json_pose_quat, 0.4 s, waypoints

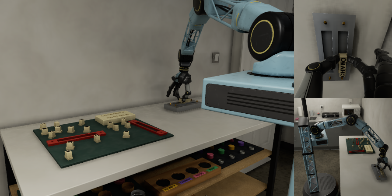R 730 -548 65, 6 -1 -100, 98 -20 6, 18, tips 0 -21 176, 30 101 173, 0 20 178, -30 100 174. Base. Camera -106 765 395, 64 -74 -21, -75 -66 2
{"arm": {"position": [0.730, -0.548, 0.065], "rotation": [0.023, 0.776, 0.630, 0.017], "gripper": 0.018, "thumb": [0.000, -0.021, 0.176], "index": [0.030, 0.101, 0.173], "middle": [0.000, 0.020, 0.178], "ring": [-0.030, 0.100, 0.174]}, "base": [0.000, 0.000, 0.000]}

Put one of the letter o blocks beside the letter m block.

{"arm": {"position": [0.729, -0.548, 0.058], "gripper": 0.004, "thumb": [0.000, -0.017, 0.175], "middle": [0.000, 0.013, 0.175]}, "base": [0.000, 0.000, -0.001]}
